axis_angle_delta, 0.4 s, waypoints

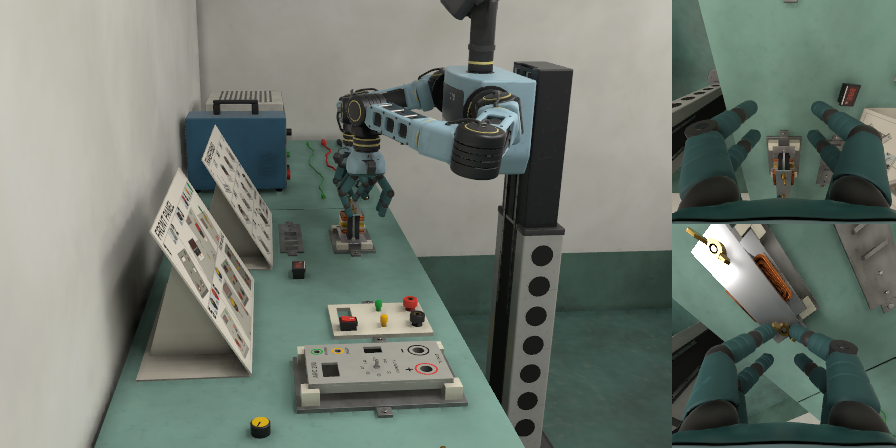R 352 -55 112, 0 0 -100, 79 -61 0, 13, tips 20 -16 129, 19 13 131, -19 20 131, -19 -20 131. L 363 236 161, 0 0 -100, 100 -1 0, 55, tips 19 36 131, 19 -35 131, -19 -35 131, -19 36 131. Base. Camera 581 1778 635, -9 -95 -31, -100 10 1

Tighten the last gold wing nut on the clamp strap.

right position: 1.1 1.5 0.0; rotation: -0.01 0.01 1.00 21.2; gripper: 3.7; thumb: -0.1 -1.2 0.2; index: 0.0 1.3 0.0; middle: 0.0 0.7 0.0; ring: 0.0 -0.7 0.0
left position: 0.0 0.0 0.0; gripper: 5.6; thumb: 0.0 0.0 0.0; index: 0.0 0.0 0.0; middle: 0.0 0.0 0.0; ring: 0.0 0.1 0.0
base: 0.0 0.0 0.0
